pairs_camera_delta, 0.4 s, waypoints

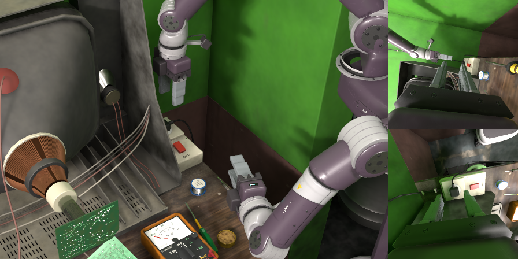R -58 -89 1624, -5 77 63, 58 54 -61, 50. L 93 84 1428, -24 -62 75, -4 78 62, 31. Camera 1113, 4 -77 -63

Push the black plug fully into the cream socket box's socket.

R: position x=+5 y=-10 z=-3 rotation rx=+0.0 ry=+0.2 rz=-0.3 | L: position x=+0 y=+0 z=+0 rotation rx=+0.0 ry=+0.0 rz=-0.1
